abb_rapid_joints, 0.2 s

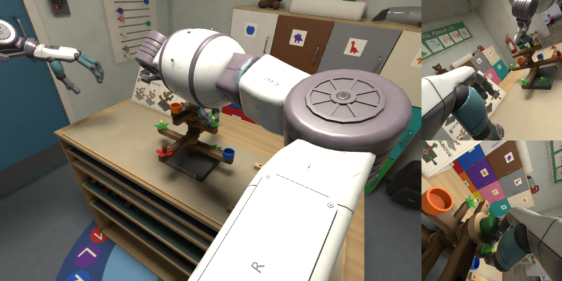R joints 150 14 -101 89 -113 105 -112, 817 -4 226, -4 -51 -86, 98 -18 6, 6, tips 22 40 153, 24 76 155, 9 56 79. L joints 131 83 -78 93 127 -55 -39, 747 488 243, 30 -29 -91, -66 62 -42, 74, tips 22 -11 153, 34 -105 155, 9 -105 155. Torso joints 271. Base. Camera 277 -255 572, 73 34 -59, 46 -88 7
T_ROB_R: MoveAbsJ [149.9,14.4,-100.8,89.0,-113.3,105.4,-112.3], vmax, fine, tool0;
T_ROB_R: g_MoveTo 5.8;
T_ROB_R: Set_thumb [21.8,39.7,152.8];
T_ROB_R: Set_index [24.0,75.9,154.8];
T_ROB_R: Set_middle [8.8,55.8,78.9];
T_ROB_L: MoveAbsJ [130.8,82.9,-77.9,93.3,127.1,-54.5,-39.3], vmax, fine, tool0;
T_ROB_L: g_MoveTo 73.7;
T_ROB_L: Set_thumb [21.5,-10.9,153.1];
T_ROB_L: Set_index [33.8,-104.6,154.5];
T_ROB_L: Set_middle [8.8,-105.4,154.6];
Set_torso [270.7];
Set_base [0.0,0.0,0.0];

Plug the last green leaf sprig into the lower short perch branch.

T_ROB_R: g_MoveTo 14.1;
T_ROB_R: Set_thumb [21.8,34.7,152.8];
T_ROB_R: Set_index [23.1,81.3,155.0];
T_ROB_R: Set_middle [8.8,54.8,88.9];
T_ROB_L: Set_thumb [21.4,-11.2,153.1];
T_ROB_L: Set_middle [8.6,-105.0,154.7];
Set_base [0.1,-0.1,0.0];
